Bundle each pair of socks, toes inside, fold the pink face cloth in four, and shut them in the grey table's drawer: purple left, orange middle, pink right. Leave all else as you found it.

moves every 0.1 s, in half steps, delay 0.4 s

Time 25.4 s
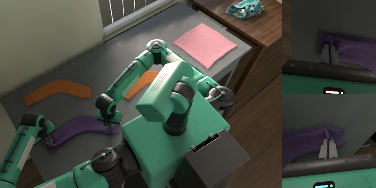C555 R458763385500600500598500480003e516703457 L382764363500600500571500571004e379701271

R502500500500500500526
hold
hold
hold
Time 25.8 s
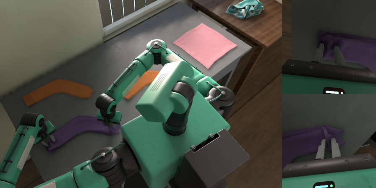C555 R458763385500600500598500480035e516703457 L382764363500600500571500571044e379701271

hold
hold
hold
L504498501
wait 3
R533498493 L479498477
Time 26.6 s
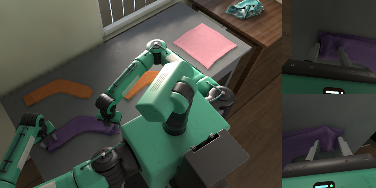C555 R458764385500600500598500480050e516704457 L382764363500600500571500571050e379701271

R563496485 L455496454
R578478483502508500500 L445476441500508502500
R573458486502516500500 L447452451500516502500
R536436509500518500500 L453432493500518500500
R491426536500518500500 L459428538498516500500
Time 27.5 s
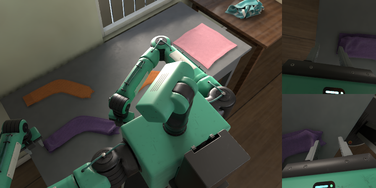C555 R472753384499600501595501470050e523698463 L368753355500600501578500563050e382697265

R430496578500500502500 L456496603500500500500
R428498579e495496497 L456498603e487516566
R428498577 L456500603e487512609
R428498575503500504500 L454496603500500502500
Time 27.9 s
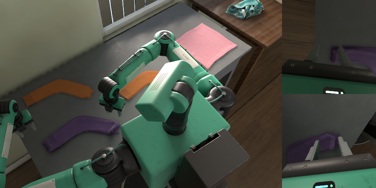C555 R458747399500600500594500466050e525695464 L358746374501600500580499560050e373703287

R428502577 L456502605500500500500
R428510577 L456506603
R430522574 L459522599504500501500
R435536570 L460536592505500503500
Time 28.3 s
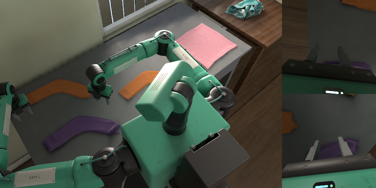C555 R445746413500600500594500466050e524694463 L349746393501600501580499560050e370705304

R447542556 L466544575505500503500
R461536542e473518478 L476538558
R479520523e484506486 L488522530503498504500
Le504500516
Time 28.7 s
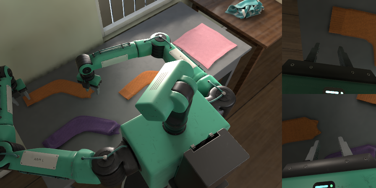C555 R427750432499600500594501466050e516697458 L338750418502600502580497560050e373708334

R502500498
hold
R502500498500502502500 L502500500
hold
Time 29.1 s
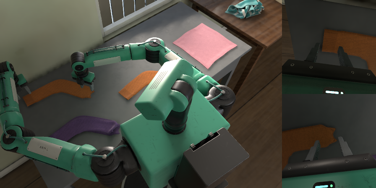C555 R420757440499600501594502466050e513699455 L334757428501600503580497560050e375709343

R502512498 L502512500500502500500
R503536495 L504536497
R501550496 L503550495500502500500
R502544498 L503544495
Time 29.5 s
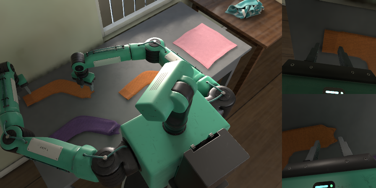C555 R420756439498600501594503465050e513699456 L333757428501600503580498560050e375708343

R502528498 L502528498
R504518499 L504518499
R504510499 L504508499
R502506500 L502506498
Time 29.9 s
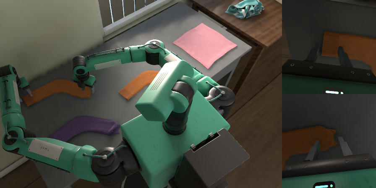C555 R419764439498600501594502465050e513704455 L334765427501600503581497559050e376712343

hold
hold
R502504500500500500460 L502506500500500502460
R502504500500500500460 L504506499500500502460
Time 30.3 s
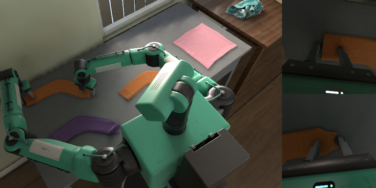C555 R420768439497600501594503465050e513706455 L334767427501600504580497559050e376713343

R502504500500500500460 L502506498498500500460
R502504500500500498490 L499506496498500500490
R502506500498500498495 L499508496498500502495
R502506500498500500491 L500508498500500502495
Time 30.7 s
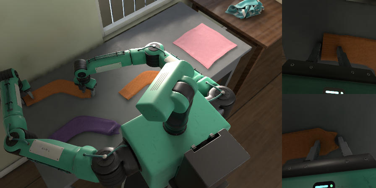C555 R419768439497600501594504465027e513706455 L334767428501600505581497559023e376714342

R504506499500500500492 L502508498
R504506499500500498495
R504506499500500498500
hold
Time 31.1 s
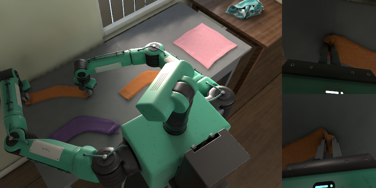C555 R419767439496600501594504465007e513706455 L334767428501600504581497559005e376714342

L499508496498500500490
hold
hold
hold
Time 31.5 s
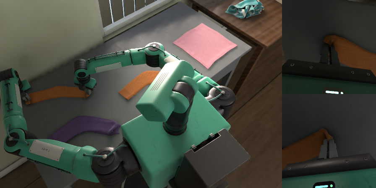C555 R419767439496600501594504466003e513706455 L334767428501600505581497559005e376714342

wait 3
R506476503 L510478501498500502500
R509444507500500498500 L523446505496500503500
R512412510500500498500e503452506 L534412509496500503500e497462510
R516398512500500498500e503442506 L540396513e498454516
R524398515e514446510 L548396513496500501500
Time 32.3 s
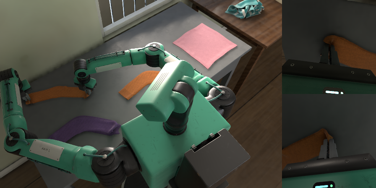C555 R419767439497600501594503466003e513705455 L334767428501600504581497559004e376713342

R535410517498498498500e520456515 L557408516496498501500
R558434524 L575432520
R579456529500498498500 L594456519498496500500
R597478531500496498500 L606478520498496500500
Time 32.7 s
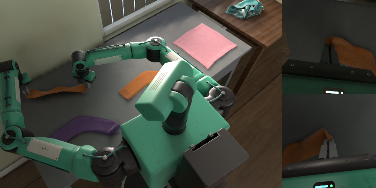C555 R422749441498600501594502466003e516694458 L341749430500600502581499559004e375705343

R603492532500494498500 L608492521500494500500
R608500533500494498500e595504543 L608498521500494498500e509508523
R608502533e598502539 L608498521500494498500e510504527
R607500531498496498500e601504532 L608498521500496500500e512502529
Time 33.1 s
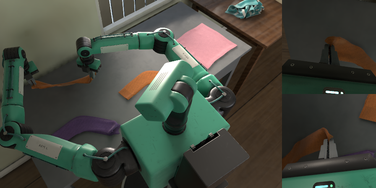C555 R435737447499600501594501467003e529690466 L358737434499600501579500561004e376702346

R608500533498494498500 L610500521500496500500e513490533
R608500533500494500500 L610498521500494500500e515486538
R610502533500494500500 L608498519500494500500e521498546
R609500531 L608498519500494500500e523500547
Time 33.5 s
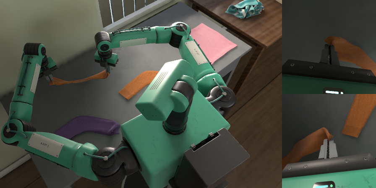C555 R457736454499600500595501470003e551690475 L380737439500600500577500564004e377704350

R608500533500496498500 L608498521e522480545
R606500534500494498500 L608498521500496498500e527480551
R605498532500494498500 L606498522500494498500e532490554
R605498532500496498500 L606500520500494500500
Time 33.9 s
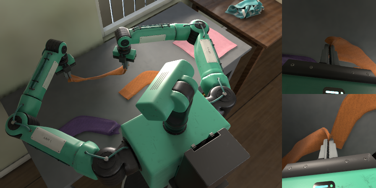C555 R480736461499600500597501474003e575691478 L403737444499600500574501567004e381702358

R605500532500496500500 L606500520500494500500
R605500532500496500500 L608500519
R605504532500496498500 L608504519502496500500
R605508532 L606508520
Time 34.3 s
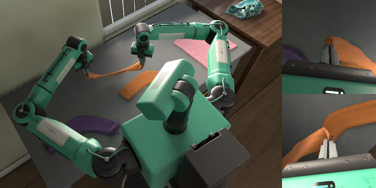C555 R502737468499600500598501478003e598693476 L426737449500600500571500570004e387699369

R601512530500498500500 L600512520e557502559
R586514526 L587514516e549500548
R567512519e554502466 L568510511
R536506509 L535506505
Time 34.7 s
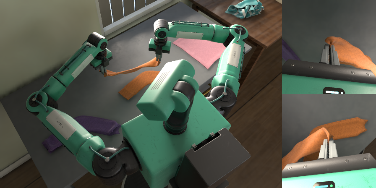C555 R525737476499600500598501481003e620695468 L449737454499600500569500572004e398700382

L510500501
hold
hold
hold
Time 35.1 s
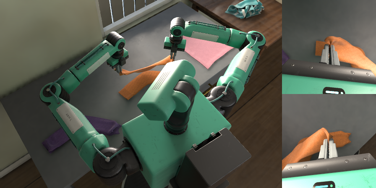C555 R542740481499600499598501481003e633696461 L467740458499600500569500572004e406700389

hold
L497498496
hold
R497498496 L497498496
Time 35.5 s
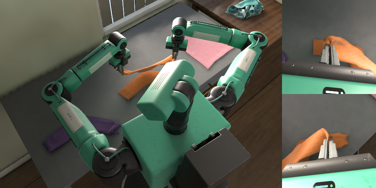C555 R542740481499600500598501481003e633696461 L467740458500600500569500572004e406700390

hold
hold
hold
R500496498
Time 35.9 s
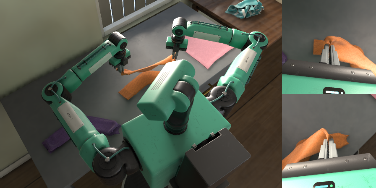C555 R542740481499600500598501481003e633696461 L467740458500600500569500572004e406700389

R499502496 L499502496500498500500
R502518488502498498500 L502520488
R505538479 L507538479
R506552471500498498500 L510552470
R509558464500498498500 L513560466500498498500
R513558460 L515560462
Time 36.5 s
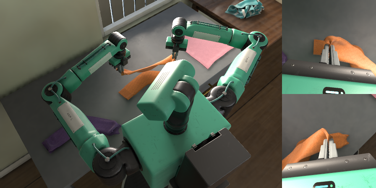C555 R542741481499600500598501481003e633696461 L467741457500600500569500572004e406700389

R516554457500498500500 L516556457
R516546457 L516546455
R517534459 L514534458
R513522464 L513522466
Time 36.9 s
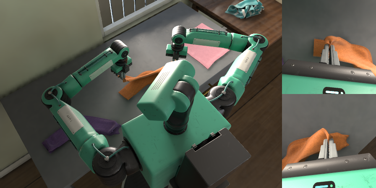C555 R544753475501600500598499483003e636700459 L469753451500600500568500573004e403709386

R508512473 L509512475
R504504485 L504504485
R501500494 L501500494
hold
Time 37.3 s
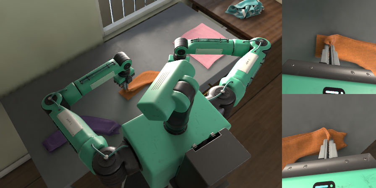C555 R547762466501600500599499483003e640702456 L473762443500600500568500573004e401714384

hold
R500498498502500500540 L500498498500500500540
R500498498502500500540 L500498498500500500540
R500498498500500500540 L500498498500500500540
R500496498500500500519 L500498498500500500520
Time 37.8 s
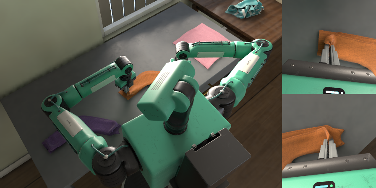C555 R548763464501600500599499483003e640702455 L474763440500600500568500573004e401715383

hold
hold
hold
hold
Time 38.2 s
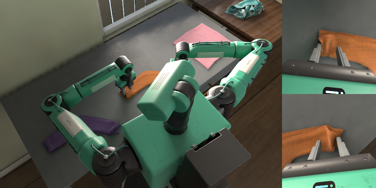C555 R548763464501600500599499483050e640702455 L474763440500600500568500573050e401715383

R510500497500500500512 L478500475502500500512
R520500495 L455498454502502500500e455494454
R527500492 L443482441502508500500
R531500492 L447460441500516502500
R535502491498500502500 L464446446498526502500
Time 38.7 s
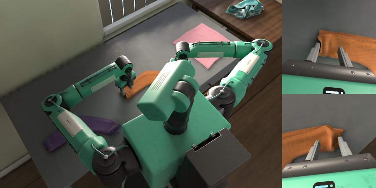C555 R548763464501600500599500483060e640702455 L473763440500600500568500573060e401715383

R535500493 L481438452498532500500
R535496493498502500500 L493446449498536502500
R531492492 L498460442500536502500
R527484492498500500500 L499474437498536502500
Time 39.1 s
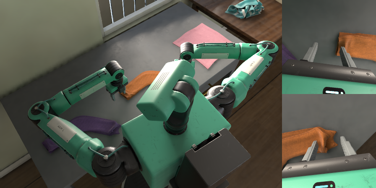C555 R554764463500600500599500483062e645701451 L462758428500600501574500567062e391712372

R521474493496500501500 L499482434496536503500
R516468496 L499490436496536503500
R508466497 L497494436496536503500
R496466499498500500500 L499500437494536501500
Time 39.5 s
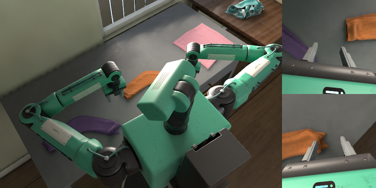C555 R562762462499600499598501483062e653699442 L461748416499600501590501543062e385706365

R486470498498502502500 L499504437490536501500e489480481
R476480499503502504500 L500512439486534502500e490468485
R470490500505500503500 L498514444482532504500e497478496
R464498501505500503500 L498518446478530503500e500496502
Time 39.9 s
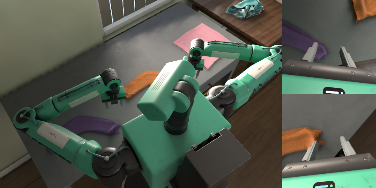C555 R564757461499600497598501482062e655698440 L461746404497600499598503520062e383705361

R464500503505500503500e474502530 L499522450476526503500e503492508
R470502502 L500520458480522503500e505482509
R476498499504500501500 L499512466484518502500e501484506
R486502498502500502500 L499508478
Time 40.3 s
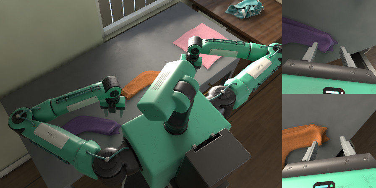C555 R558753462496600499598503482062e651699445 L461750390494599488600505492062e381701358

hold
R500496498 L500498498500500500500
hold
hold
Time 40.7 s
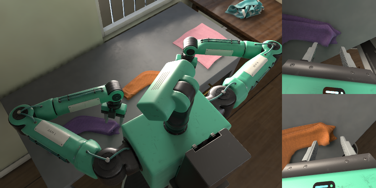C555 R553754462495600501598505482062e648698448 L461753384490597478598505479062e382698360

hold
L500500500
hold
L500500498
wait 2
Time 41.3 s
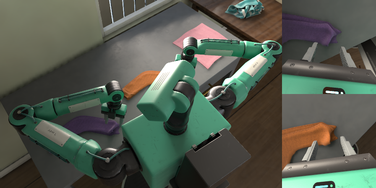C555 R553754462495600501598505482062e648699448 L461753384490597477598505479062e382699360

R498518500 L502520500
R498538500 L502540500
R498548500502498500500 L502548500
R498544500 L502544500500498500500
R498534498 L502534500
R498524498 L500524500
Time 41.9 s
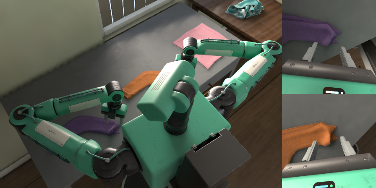C555 R553757462495600501598505482062e647699449 L461756384490597477598505479062e382701360

R500516498 L500518498
R500512498 L500512498
L500506498
hold
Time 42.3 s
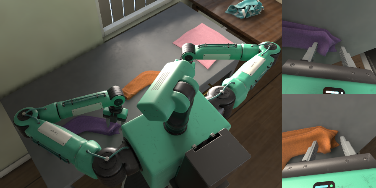C555 R552765463495600501598505483062e647701449 L462764384490597477598505480062e382706360

hold
R500504498500500500460 L500506498500500502460
R500504498500500500460 L500506498500500502460
R498504498500500500460 L496504499500500502460
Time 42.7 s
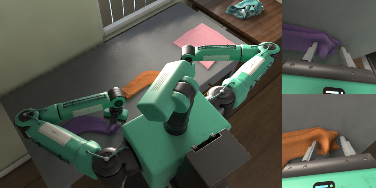C555 R552767463495600502598505483062e647701449 L462767384490597477598505480061e382707360

R500504498498500498490 L499506496500500500490
R504506497498500498491 L501506496500500498494
R504506497500500498491 L500506498498500500490
R501506496500500498495 L500506498498500498493
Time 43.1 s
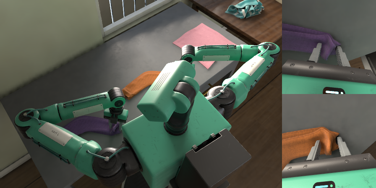C555 R552767463494600502598506483024e647702449 L461767384490597477598506480019e383707360

R501506496500500498495 L500506498500500498495
hold
L501506496500500500500
hold
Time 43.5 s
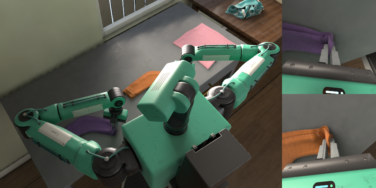C555 R552767463494600502598506483009e647702449 L461767384489597477598506479010e383707361

hold
L499506496500500498490
hold
hold
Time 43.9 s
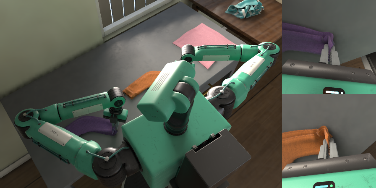C555 R552767463495600502598506483005e647702449 L461767384490597477598506479005e383707361

R500506498
hold
hold
hold
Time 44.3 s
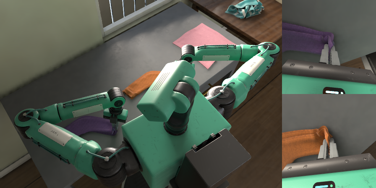C555 R552767463495600502598506483005e647702449 L461767384490597477598505479005e382707360

R490482499499498496500 L490482499499498496500
R478456501499496494500 L478456501501494494500
R462436503499492490500 L460440504507490489500
R448432505500488486500e424482561 L448438505512486486500
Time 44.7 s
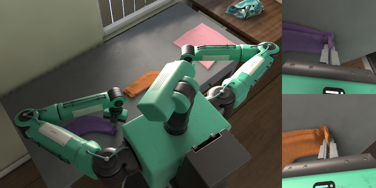C555 R552767463495600502598505483005e646702450 L461767384490597477598505479005e382707360

R438446507502484484500 L441450508518482483500
R436462507503482481500 L439466509520482481500
R436478505501482482500 L436480507519480479500
R434490503501482480500 L434492503517480479500
